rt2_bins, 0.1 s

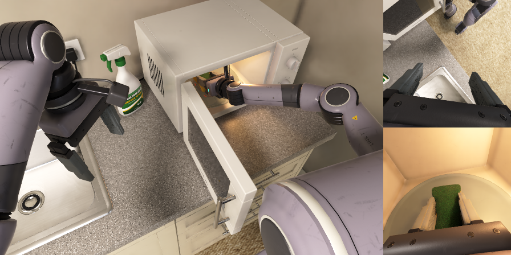R 767 -186 80, 92 0 -39, 0 -100 0, 45. L 413 243 359, -13 -11 -98, -67 75 0, 94. Camera 94 226 767, 55 -29 -78, -47 -88 0

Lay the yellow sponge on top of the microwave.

0 120 122 128 128 128 128 137 128 129 128 128 128 128 1
